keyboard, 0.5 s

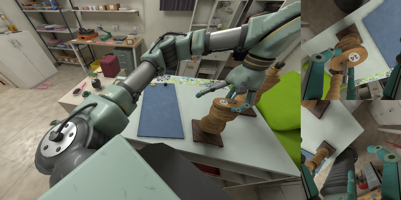R 562 193 140, 0 100 0, 4 0 -100, 131, tips 0 -112 126, 47 27 146, -47 27 146. L 301 287 274, 2 100 0, -98 2 18, 107, tips 0 112 126, 32 -16 147, -32 -18 147. Base. Head 43 45. Camera 542, 0 71 70, 100 0 0

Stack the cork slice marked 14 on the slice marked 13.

L> f3 z19 index 37 -12 5 middle -38 -13 6
